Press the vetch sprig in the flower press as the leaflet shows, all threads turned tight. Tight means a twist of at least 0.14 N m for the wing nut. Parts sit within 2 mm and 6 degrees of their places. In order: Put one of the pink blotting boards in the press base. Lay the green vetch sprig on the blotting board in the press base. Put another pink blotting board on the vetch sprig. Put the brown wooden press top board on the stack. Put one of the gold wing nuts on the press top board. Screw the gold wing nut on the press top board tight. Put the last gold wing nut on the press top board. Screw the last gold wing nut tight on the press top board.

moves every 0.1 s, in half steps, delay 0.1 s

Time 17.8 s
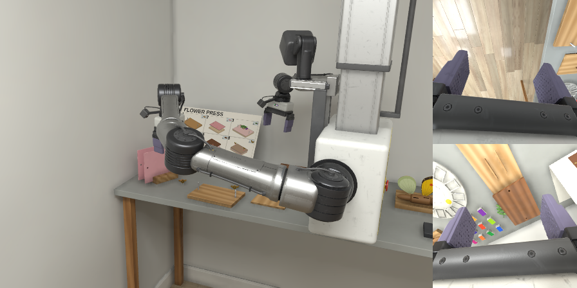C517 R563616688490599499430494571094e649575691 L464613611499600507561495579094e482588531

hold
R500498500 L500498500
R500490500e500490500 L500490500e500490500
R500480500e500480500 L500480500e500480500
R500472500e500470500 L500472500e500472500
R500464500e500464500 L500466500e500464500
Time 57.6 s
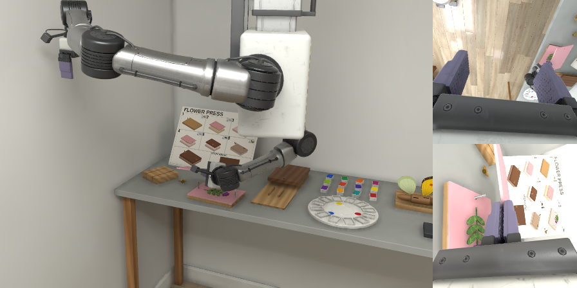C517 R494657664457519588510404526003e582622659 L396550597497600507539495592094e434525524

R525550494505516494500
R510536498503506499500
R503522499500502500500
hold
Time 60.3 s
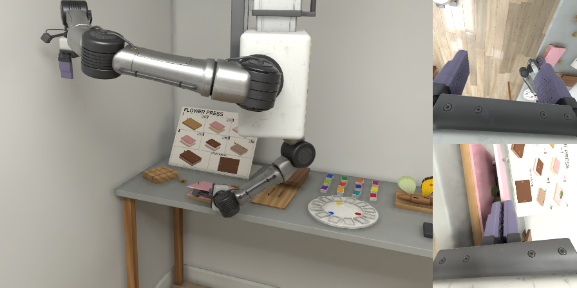C517 R500674662472515595509402518003e578627647 L396550597497600507539495592094e434525524

hold
hold
hold
hold
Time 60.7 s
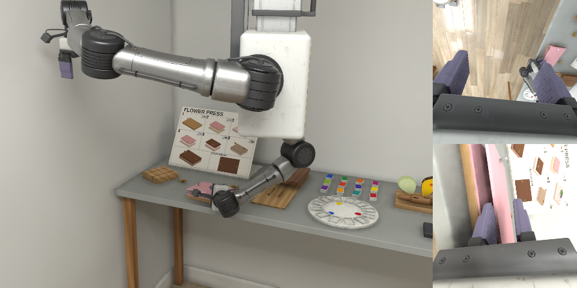C517 R500674662473515595509402518029e578627647 L396550597497600507539495592094e434525524

hold
R499498497
R494496489
R489494477
R482492463
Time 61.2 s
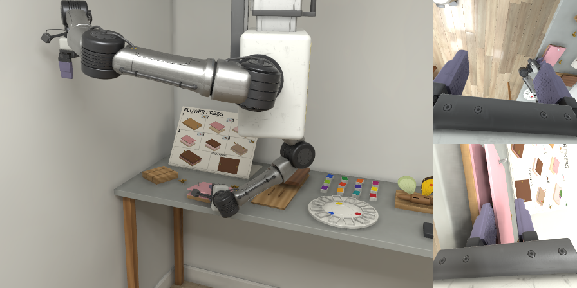C517 R500674661473515595509402518029e578627646 L396550597497600507539495592094e434525524

R481486460
R483474466
R488464474
R492460483
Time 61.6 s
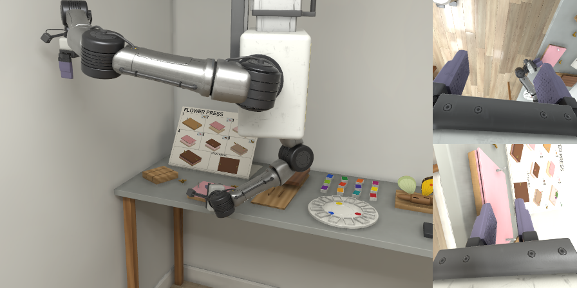C517 R496670653473515595509402518029e576629641 L396550597497600507539495592094e434525524

R495462491
R497470496
R498480499
hold
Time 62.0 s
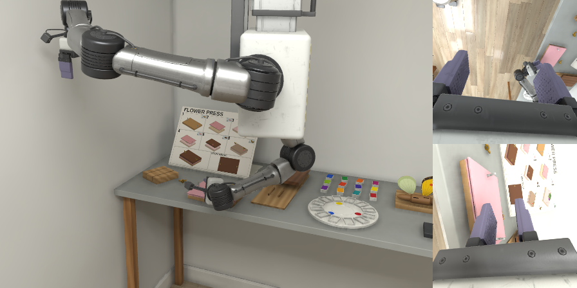C517 R495662651473515595509402518029e577628640 L396550597497600507539495592094e434525524

hold
hold
hold
R515492507500498500540
R532482517500494500540
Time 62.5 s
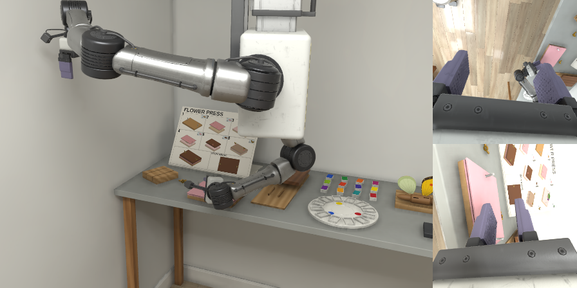C517 R495662651473515595509402518029e577628640 L396550597497600507539495592094e434525524

R554470532500492496540
R571462542501490494540
R586460551501488494540e582432576
R597462556501488494540e582418584
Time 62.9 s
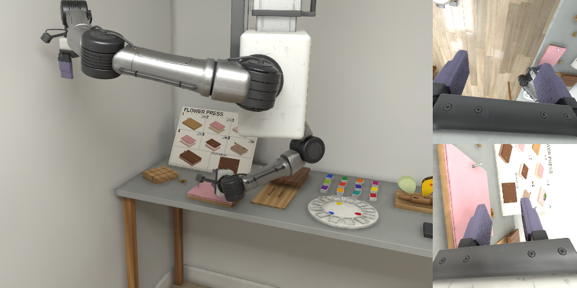C517 R506656657468516593505402519048e589621649 L396550597497600507539495592094e434525524

R600466560501488494500e575406586
R601472558501486494500
R603478559501486494500
R603486559501486494500
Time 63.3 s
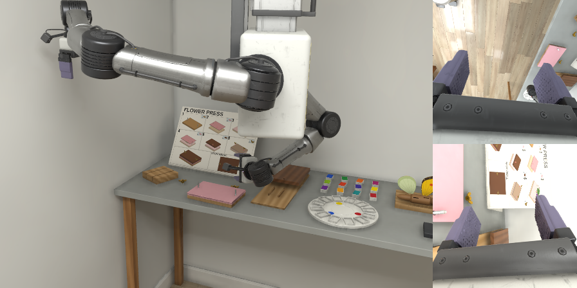C517 R527648669459518589498402519084e605601668 L396550597497600507539495592094e434525524

R601492558501488494500
R597498556501488494500e497414578
R597504556501488494500e455432607
R600506560502488492500e429450610
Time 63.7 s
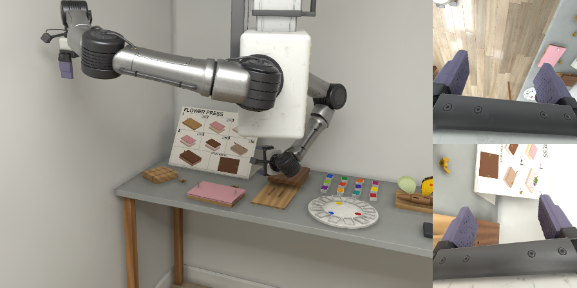C517 R549646682451520585492402518088e611578684 L396550597497600507539495592094e434525524

R606510562503488493500e434464584
R606514562503488493500e453476553
R605520560501488494500e477486527
R605524560501488494500e495494506
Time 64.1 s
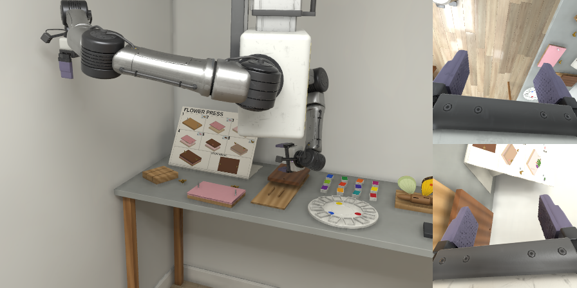C517 R572648695443522579485402516088e598570703 L396550597497600507539495592094e434525524

R605532558502488492500
R599540557502488492500
R592550554499488493500
R578558552499490493500
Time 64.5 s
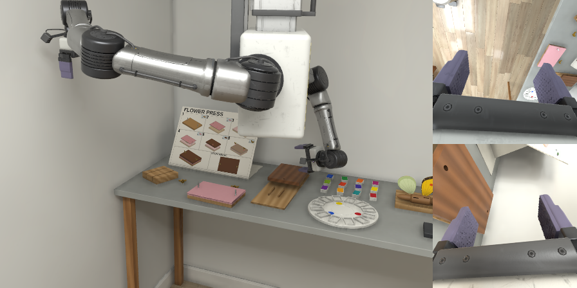C517 R594654708436524573478403514088e599570701 L396550597497600507539495592094e434525524

R550562543500492496500
R524560533502496496500
R503550521501498498500
R492538512
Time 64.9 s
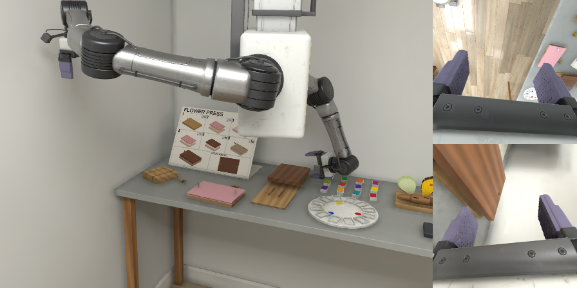C517 R605665717432527568475404512088e603580693 L396550597497600507539495592094e434525524

R491522505
hold
hold
hold
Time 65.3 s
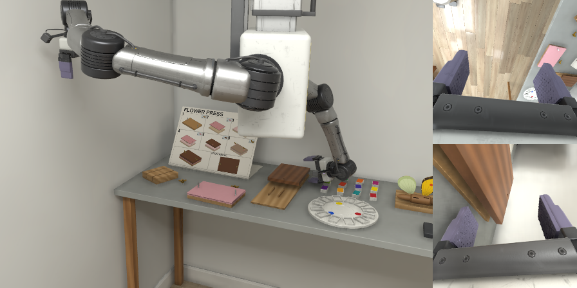C517 R605671720432527568474404512088e602585690 L396550597497600507539495592094e434525524

hold
R495500502499500497500
R489500506
R480500510
R475502511
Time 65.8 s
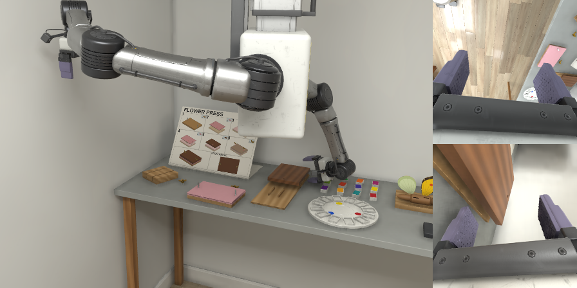C517 R603671720432528568473405512088e601584692 L396550597497600507539495592094e434525524

R475500511
R480500510
R486500507
R489500504
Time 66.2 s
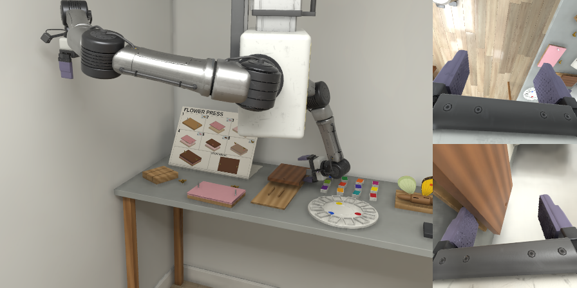C517 R598671722432528568473405512088e599583695 L396550597497600507539495592094e434525524

R495500502
hold
R500500500500500500460
R500500500500500500460
R500500500500500500460
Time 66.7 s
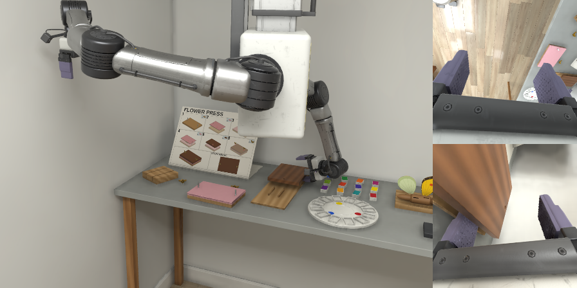C517 R597671723432528568473405512088e599582695 L396550597497600507539495592094e434525524

hold
R500500500500500500460
R500500500500500500460
R500500500500500500460
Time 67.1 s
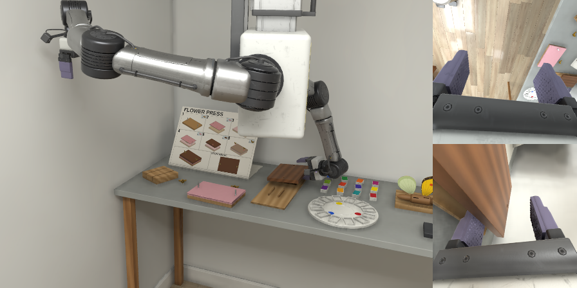C517 R597671723432528568473405512062e599582695 L396550597497600507539495592094e434525524

R500500500500500500460
R500500500500500500460
R500498500500500500460
hold
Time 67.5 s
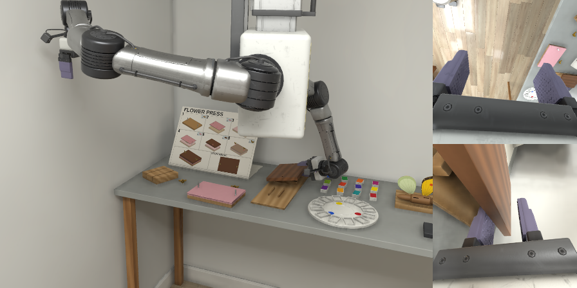C517 R597671723432528568473405512031e599582695 L396550597497600507539495592094e434525524

hold
hold
hold
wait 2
R505482498
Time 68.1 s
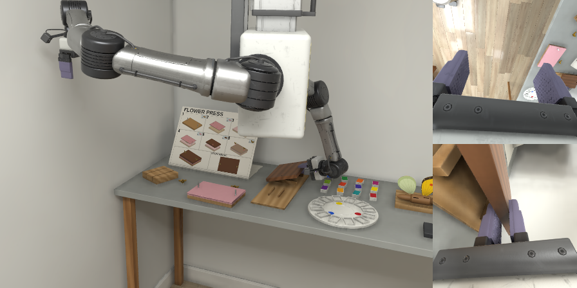C517 R597671723432528568473405512015e599582695 L396550597497600507539495592094e434525524

R505464494499502502500
R499444479495504511500
R485434462490508522500
R462436440484516534500
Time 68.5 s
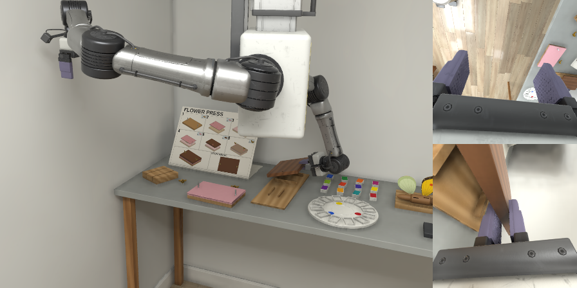C517 R597664721433528569475404515015e599576699 L396550597497600507539495592094e434525524

R438444425479520545500
R423456418476522553500
R421464419475522554500
R421472423476522555500
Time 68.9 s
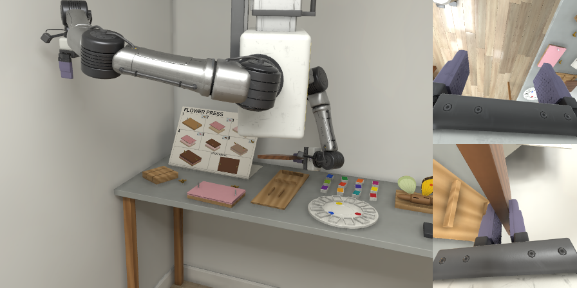C517 R586652706436519575508405531015e598570702 L396550597497600507539495592094e434525524

R423478429476522555500
R427482435476520555500
R433484440476520555500
R435486445477520558500
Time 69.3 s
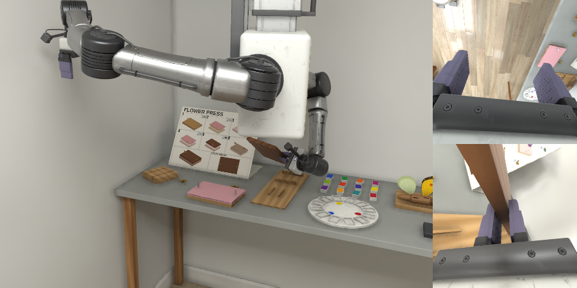C517 R569647690444510582549424543015e601575698 L396550597497600507539495592094e434525524

R440490450480518557500
R443492451480518557500e534544427
R446494455480518557500e550540402
R449496458480518557500e543542399
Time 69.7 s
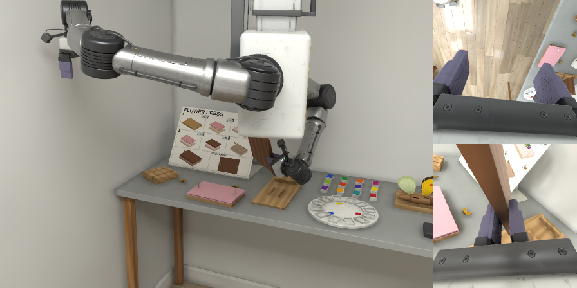C517 R556645679454502589581460543015e605585686 L396550597497600507539495592094e434525524

R451498464482516558500e526546402
R451500464485516557500e510550412
R452500466485516557500e500552410
R450502470482518558500e490552416
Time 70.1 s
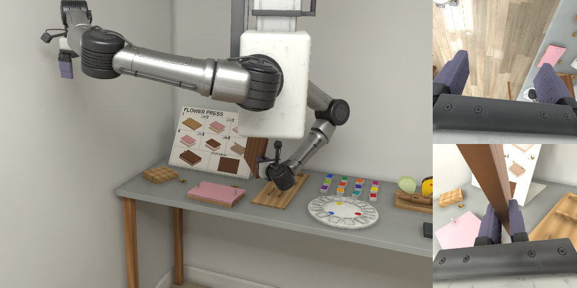C517 R545644670467499594594504533015e612594665 L396550597497600507539495592094e434525524

R449504472484518559500e484550411
R445508476486516558500e472552423
R444510478487516556500e467550425
R441510486486516558500e459550426
